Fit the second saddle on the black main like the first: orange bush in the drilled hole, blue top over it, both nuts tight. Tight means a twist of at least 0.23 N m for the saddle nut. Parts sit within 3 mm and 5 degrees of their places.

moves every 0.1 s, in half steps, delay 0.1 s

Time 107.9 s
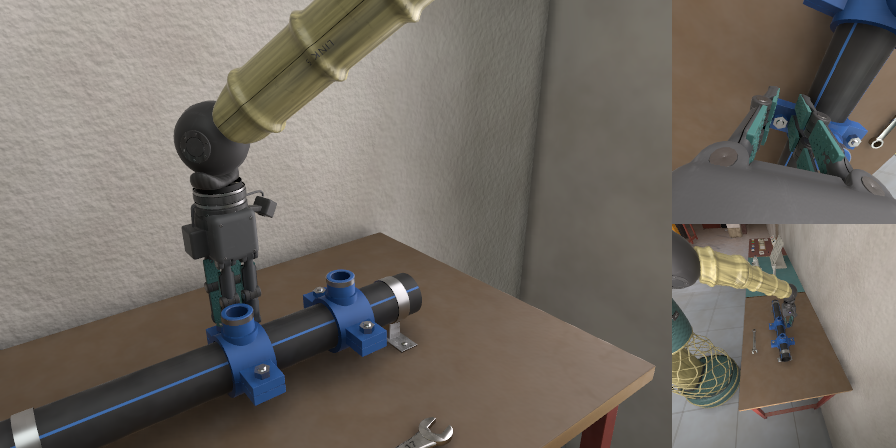C522 R463589396500600500561500421024e559467363

R487498510500396500500
R485500506500392500500
R482498501500392500500
R484500498500392500500
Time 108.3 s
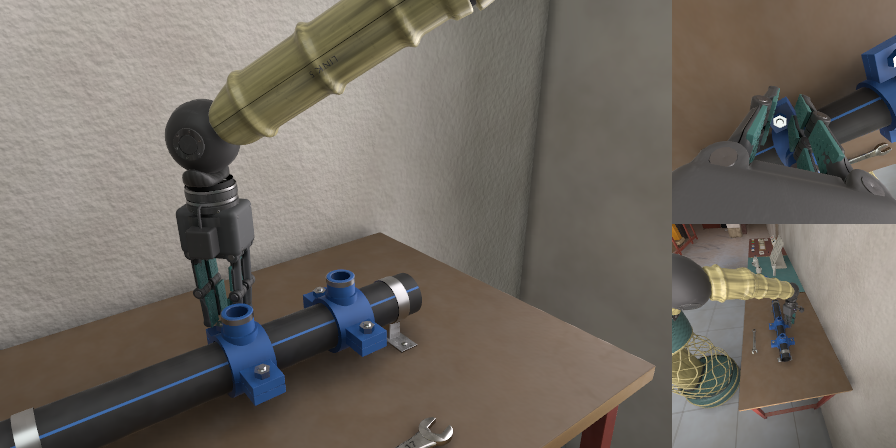C522 R460589397500600500599500486024e564477370

R485502496500392500500
R485500494500394502500
R486498490500394502500
R490500487500392500500
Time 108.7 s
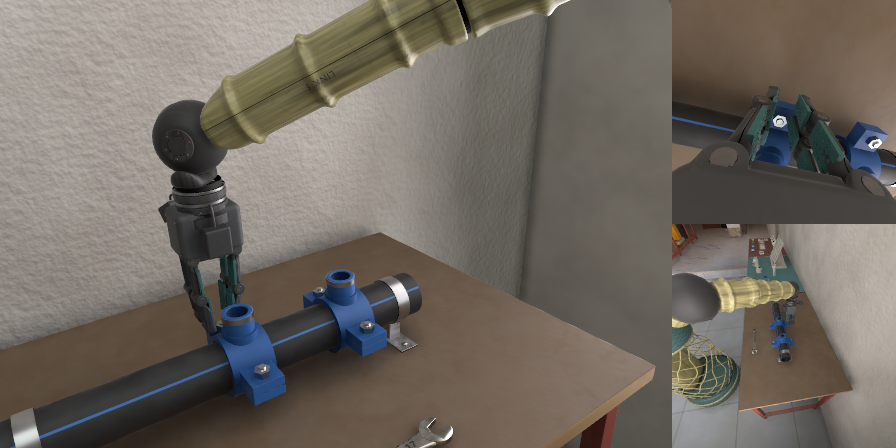C522 R457589396500600500578500563024e566486374

R492500485500392500500e503522510
R494500485500394500500
R496500484500394500500
R502502484500392500500
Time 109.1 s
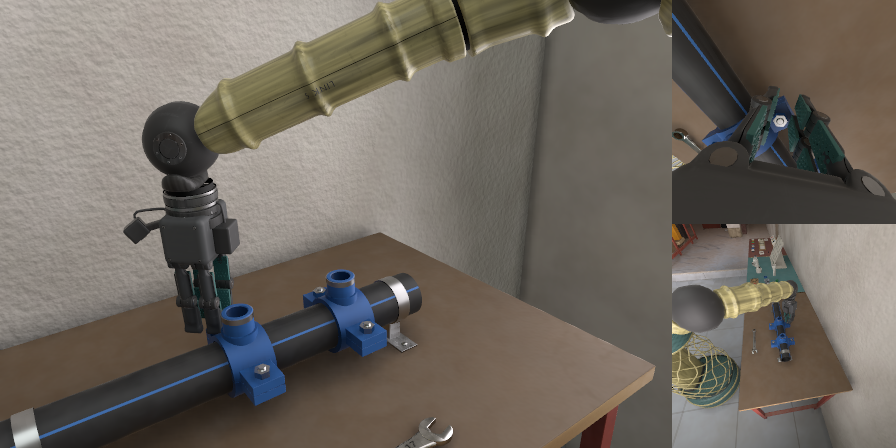C522 R455589393500600501508499600024e567491376

R506504483498394500485
R504502487498422500500
R501502494500466500500
R500502498500492500500
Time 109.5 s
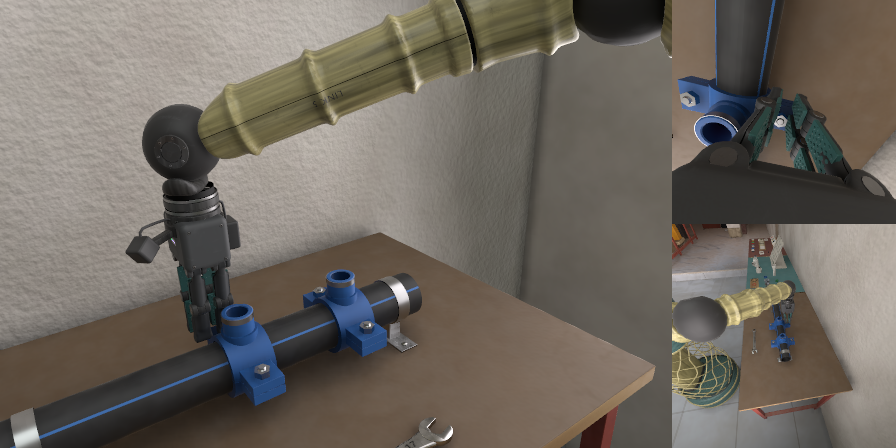C522 R456589391500600500445500584016e570496379

hold
R498502502500530500500e491480491
R495502509500572500500
R496502513500598500500e482472485
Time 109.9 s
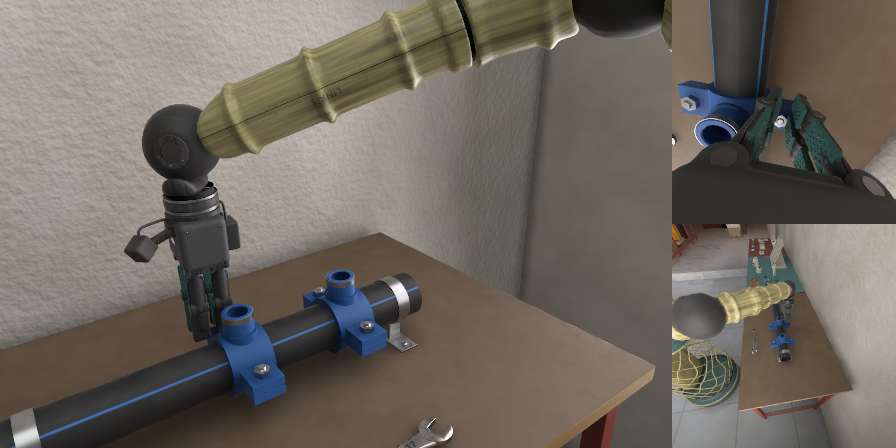C522 R456589391500600500459500591016e569494378

R498502514500608500500
R500502516500608500500
R504502516500608500500
R508502513502608500500
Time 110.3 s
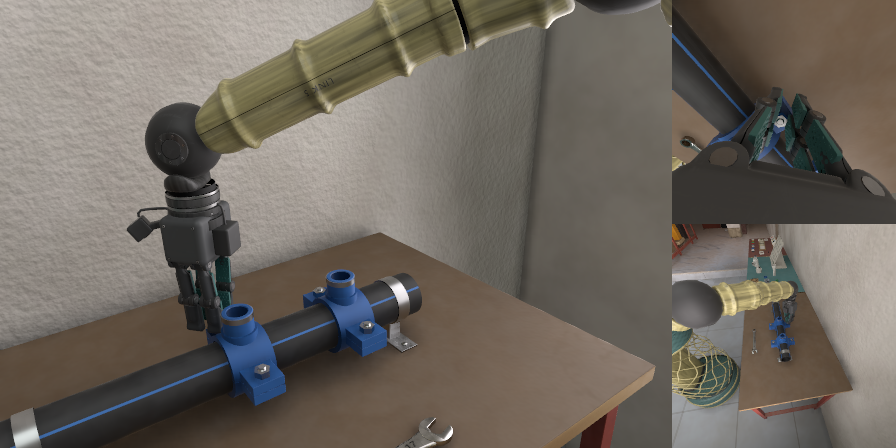C522 R456589394500600500537500593016e566489375

R510502513502608498500
R512502510502608498500e487464482
R513502508502606498500e487462480
R515502504502606498500e487460478
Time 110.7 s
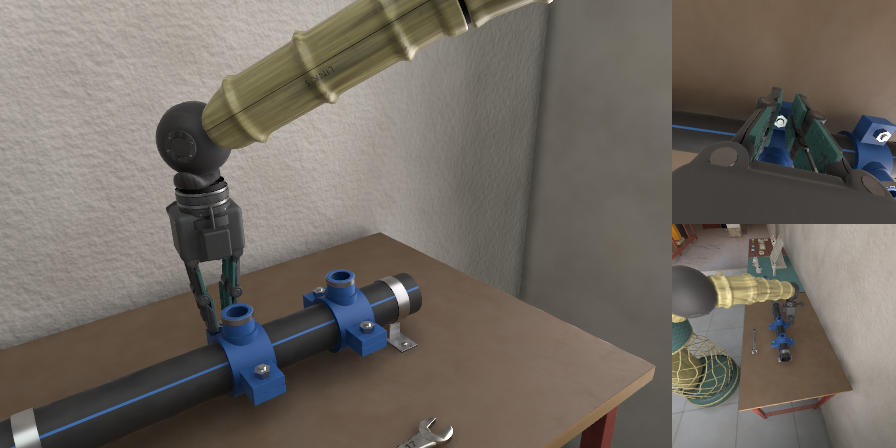C522 R458590397500600500593500536016e564482372

R516502502502606498500e484460476
R516500498500606498500e482458472
R516500496500608498500
R515500492500608498500
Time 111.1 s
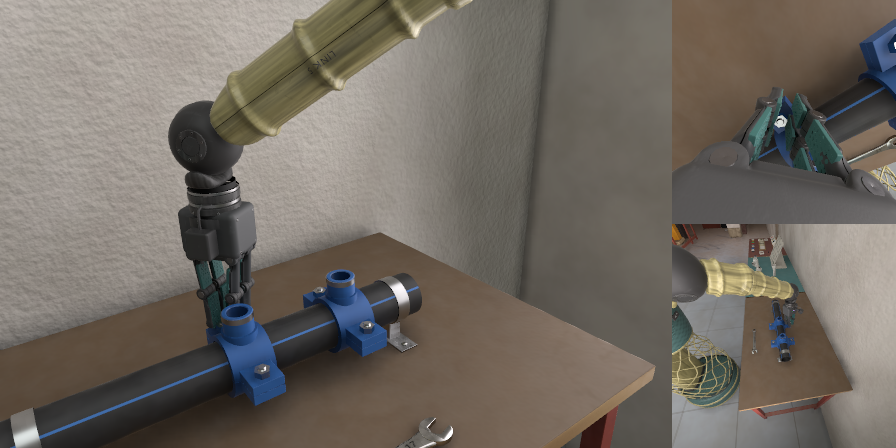C522 R461590397499600500590501457016e562474367

R511500492500594498500
R508500497499550496500
R502500500499514496500
R502500502
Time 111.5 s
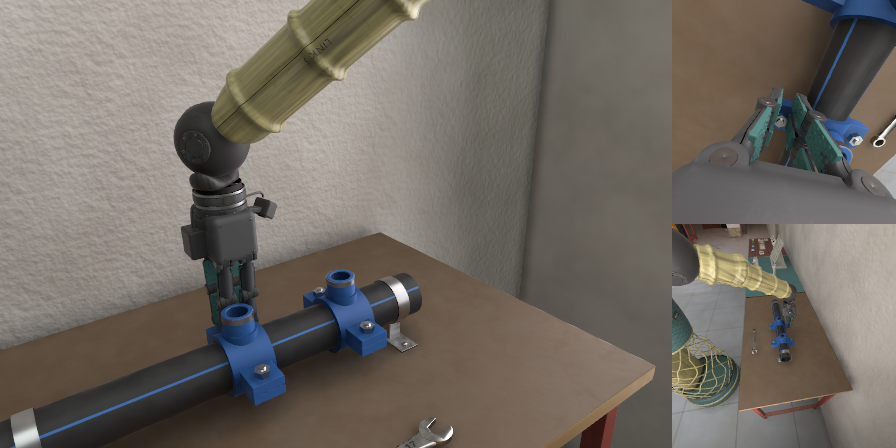C522 R463590395500600500555500417016e558467362

hold
R502500502500500500510
R502500502500500500508
hold
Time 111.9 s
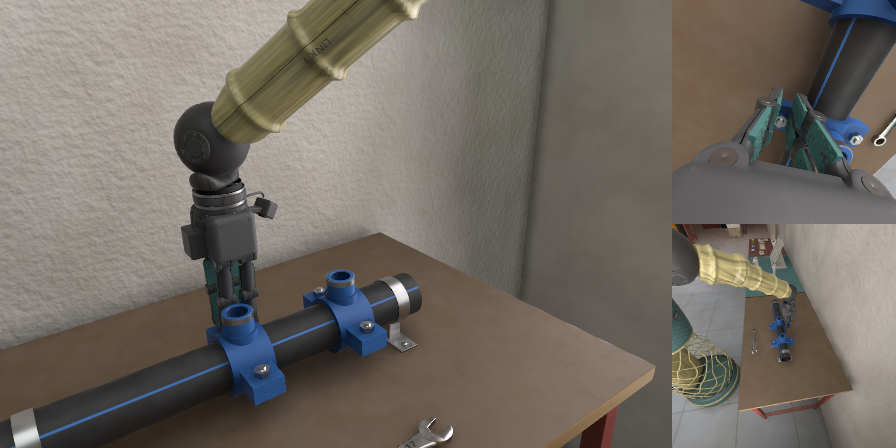C522 R463590395500600500555500416022e558467362

R500500498500498498500
R498500500502480498500
R492498503500436500500
R489496508500402500500e530546540
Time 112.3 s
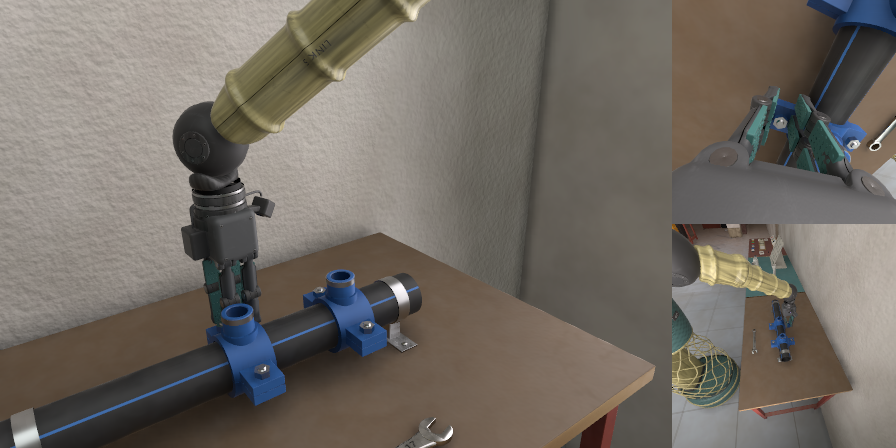C522 R463590396500600500565500424024e558467362

R487498510500392500500e528550538
R485500506500392500500e516544528
R482500499500394500500
R483500496500394500500
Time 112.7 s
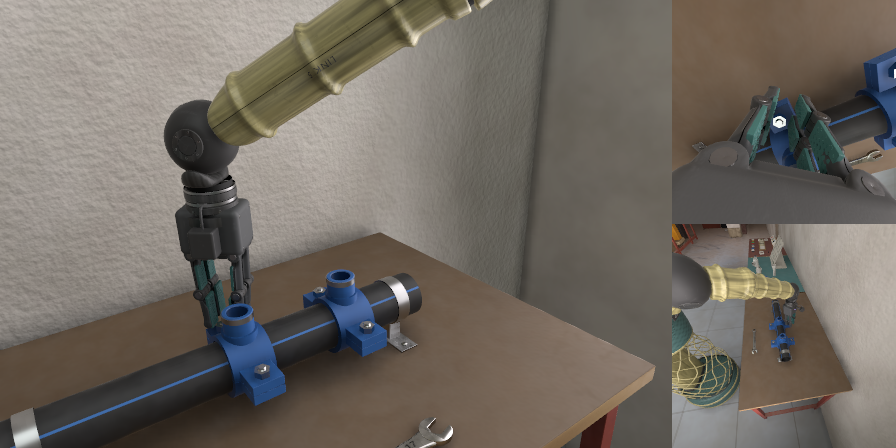C522 R460589397501600500600499495024e563477369

R485500496500392500500
R485500494500392502500
R486500488498394502500
R490500485500394500500
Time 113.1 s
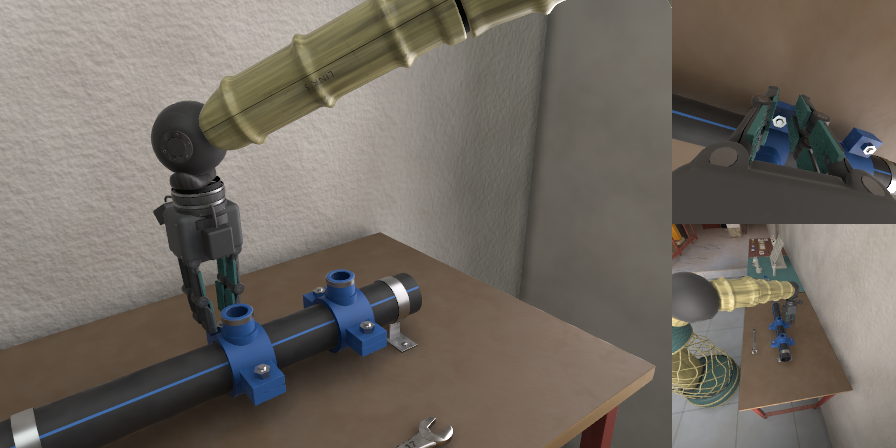C522 R457589396500600500572500569024e565485374

R494500485500394500500
R495500482500392500500
R498500484500394500500e511518508
R504502485500394500500e514518510
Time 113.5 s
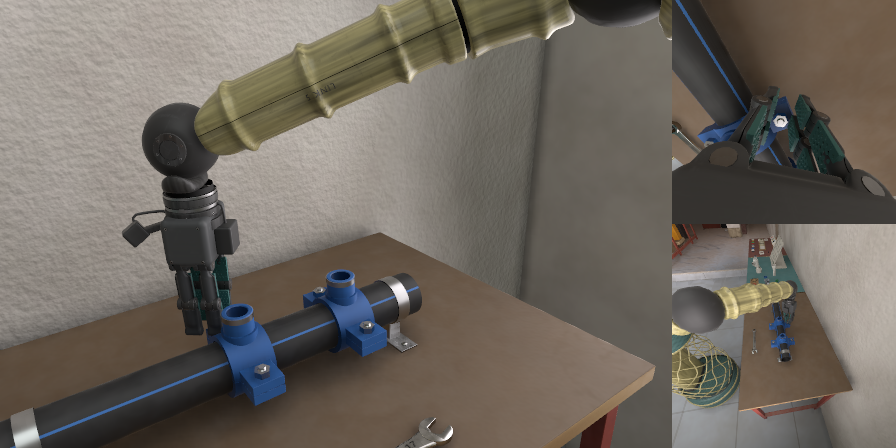C522 R455589393500600501500499600024e567492377

R506504483500400500485e512520510
R504504489500438500500
R502502498498478500500
hold
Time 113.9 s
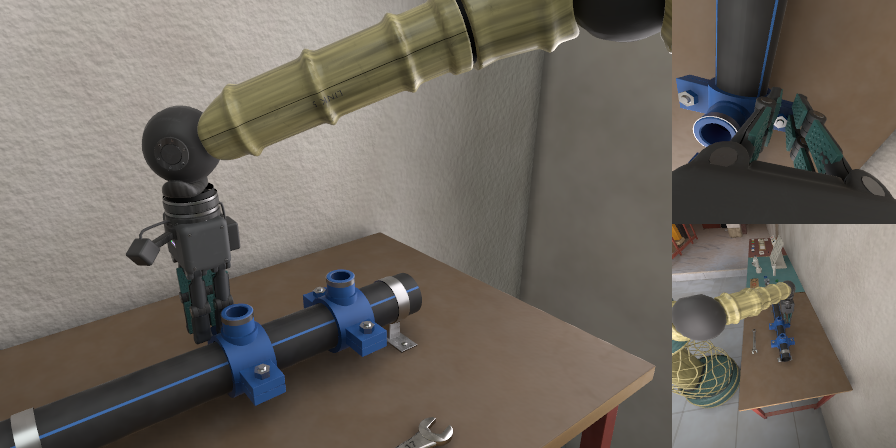C522 R456590390500600501445499583016e570495379

R500500500500508500500e495492497
R499500506500546500500e486474488
R496500511500586500500
R498500514500604498500
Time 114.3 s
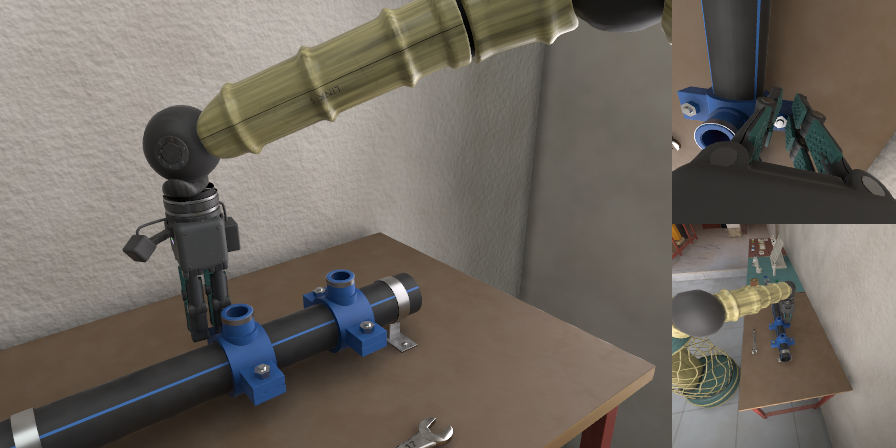C522 R455590391499600500465500594016e569493378

R500500516500608498500
R504500516500608498500
R506500515502608498500
R510500513502606498500e485466482
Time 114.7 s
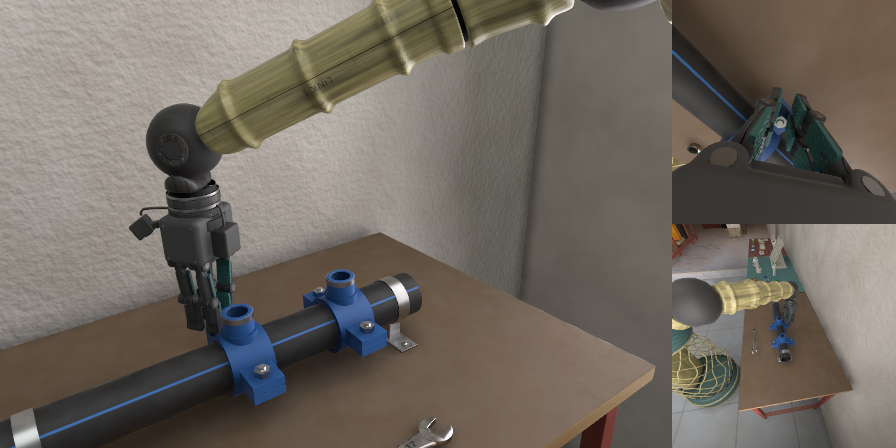C522 R456590395500600500545500589016e566488375

R512500510502606498500e487464482
R515500508502608498500e487464482
R517500506500606498500e487460478
R516500502500606498500e484460476
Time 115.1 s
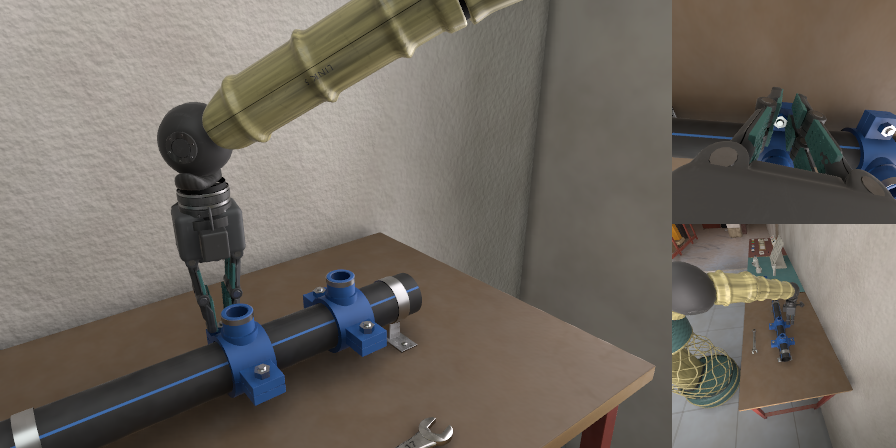C522 R458590397499600500596501528016e564481371

R516500498500608498500e484460474
R518500495500610498500
R515500492499610496500
R513500490499608496500
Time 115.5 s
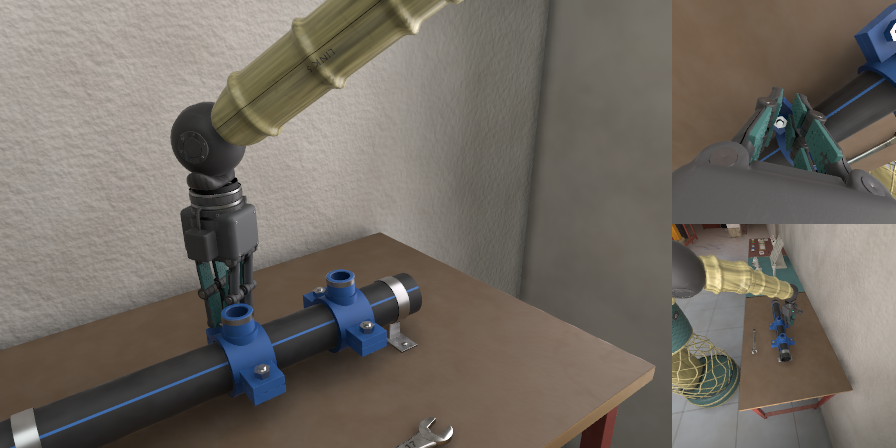C522 R462590397499600500585501448016e561472366

R509500493500574498500
R504500497500530498500
hold
hold
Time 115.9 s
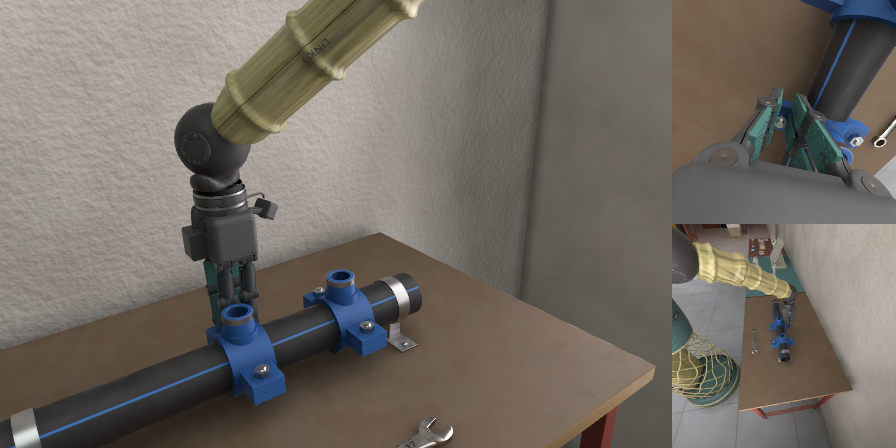C522 R463590395500600500555500417016e557466361

R500500502500500498510
R500500502500500498508
hold
hold
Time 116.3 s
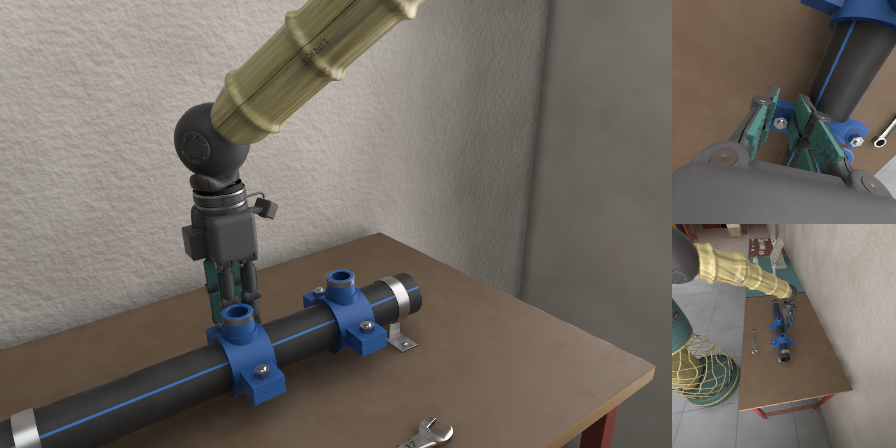C522 R463590396500600500555500416024e557466361

R498498500500480500500
R492496503500438500500
R489498508500404500500
R487500508500392500500
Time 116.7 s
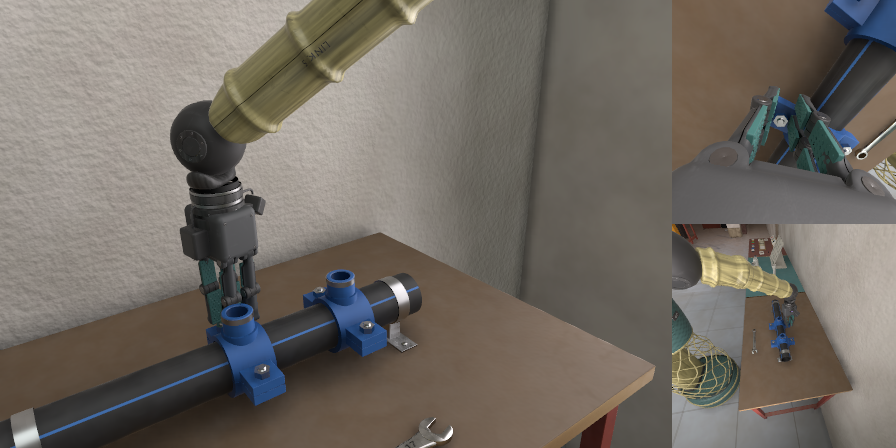C522 R462589396500600500578500437024e559468363

R487500506500392500500
R484500502500392500500
R483500496500394500500
R485500494500394502500
